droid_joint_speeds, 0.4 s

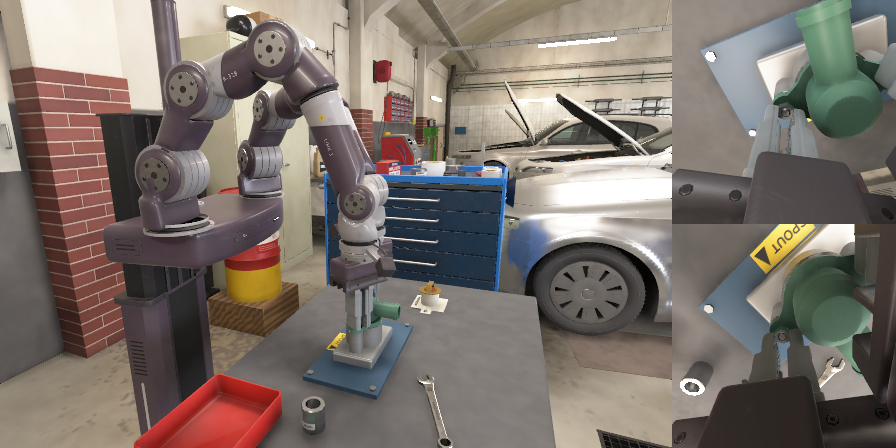R joints -1 27 32 100 0 21 -140, 416 -186 96, -1 0 -100, 64 77 0, 12. L joints -37 38 29 77 0 35 -2, 415 -82 95, 0 0 -100, -63 -77 0, 12. Torso joints 792. Base. Camera 545 -829 433, -25 94 -23, 97 25 -2

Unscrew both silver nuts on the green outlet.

[0.00, 0.00, 0.00, 0.00, -0.01, 0.01, 0.00, 0.71, 0.00, 0.01, -0.01, -0.01, -0.01, 0.02, 0.01, 0.71, 0.000, 0.000, 0.000, 0.000]
